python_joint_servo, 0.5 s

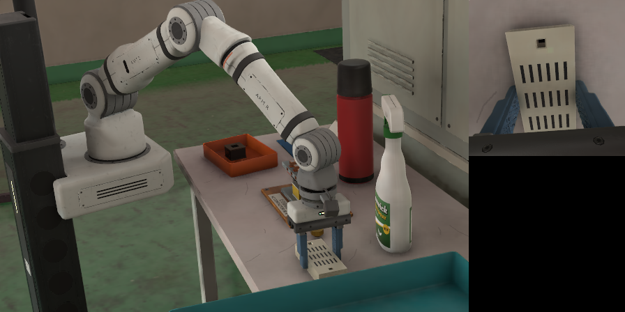R joints 74 56 72 0 52 -152, 240 -642 820, -1 0 -100, -98 21 1, 56. Torso joints 481. Camera -471 -1783 1553, 40 84 -36, 89 -46 -8
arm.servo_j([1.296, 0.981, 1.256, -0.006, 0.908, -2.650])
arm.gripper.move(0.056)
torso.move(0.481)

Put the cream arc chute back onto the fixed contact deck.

arm.servo_j([1.267, 0.841, 1.349, -0.006, 0.955, -2.622])
arm.gripper.move(0.046)
